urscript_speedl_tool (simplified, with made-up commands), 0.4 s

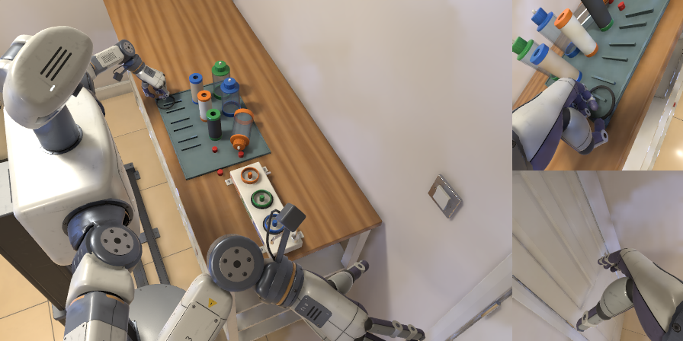R 184 603 218, 81 48 33, 43 -12 -90, 96, tips 15 -12 123, 21 106 124, 4 106 125, -13 107 122, -28 104 102. L -377 1244 1255, 0 100 0, -98 0 21, 7, tips 17 -31 106, 18 -63 108, 6 -43 74, -10 -40 66, -21 -39 60. Base. Camera 1269, 1 81 59, 100 -1 0

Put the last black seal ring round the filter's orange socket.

right: speedl(in_tool([0.000, 0.000, 0.000, 0.00, 0.00, 0.00]), a=5)
right: rq_move(0)
right: set_thumb([0.000, 0.000, 0.000])
right: set_index([0.000, 0.000, 0.000])
right: set_middle([0.000, 0.000, 0.000])
right: set_ring([0.000, 0.000, 0.000])
right: set_little([0.000, 0.000, 0.000])
left: speedl(in_tool([-0.001, 0.000, 0.042, 0.00, 0.00, 0.00]), a=5)
left: rq_move(237)
left: set_thumb([0.000, 0.000, 0.000])
left: set_index([0.000, 0.000, 0.000])
left: set_middle([0.000, 0.000, 0.000])
left: set_ring([0.000, 0.000, 0.000])
left: set_little([0.000, 0.000, 0.000])
set_base([0.000, 0.000, 0.000])
